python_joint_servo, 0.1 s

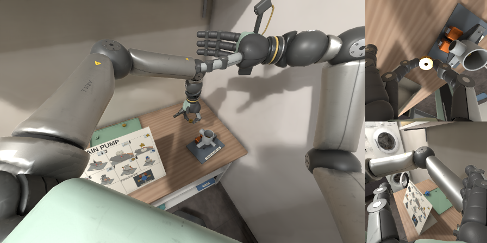R joints 63 14 -18 100 -78 21 160, 474 86 603, -23 97 -7, 97 23 -2, 126, tips 0 -75 145, 23 74 147, 0 74 147, -23 74 147. L joints 101 19 -116 78 -70 14 -132, 608 135 185, 0 1 -100, -19 -98 -1, 20, tips 0 20 145, 23 -87 141, 0 -18 147, -23 -94 137. Torso joints 837. Base. Camera 131 24 740, 62 21 -76, 32 -95 0
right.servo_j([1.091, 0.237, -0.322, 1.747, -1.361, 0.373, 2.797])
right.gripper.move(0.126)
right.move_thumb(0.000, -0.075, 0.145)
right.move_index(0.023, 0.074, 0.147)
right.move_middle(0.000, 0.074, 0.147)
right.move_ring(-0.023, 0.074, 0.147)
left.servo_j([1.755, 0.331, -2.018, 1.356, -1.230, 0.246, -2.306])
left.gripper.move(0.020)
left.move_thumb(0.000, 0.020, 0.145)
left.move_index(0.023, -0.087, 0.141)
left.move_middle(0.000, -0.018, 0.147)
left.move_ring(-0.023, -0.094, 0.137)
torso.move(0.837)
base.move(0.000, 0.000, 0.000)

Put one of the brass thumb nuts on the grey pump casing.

left.servo_j([1.732, 0.162, -2.016, 1.209, -1.225, 0.292, -2.359])
left.gripper.move(0.005)
left.move_thumb(0.000, 0.013, 0.143)
left.move_middle(0.000, -0.009, 0.144)
